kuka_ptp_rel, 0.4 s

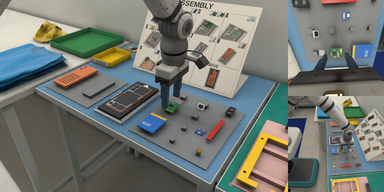R joints 0 42 98 1 41 81, 623 1 45, -1 1 -100, -99 -15 1, 58. Torso joints 487. Base. Camera 137 -374 450, 59 60 -54, 70 -71 -2

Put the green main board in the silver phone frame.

PTP_REL {A1 0.01, A2 0.22, A3 0.11, A4 -0.18, A5 -0.45, A6 1.40}
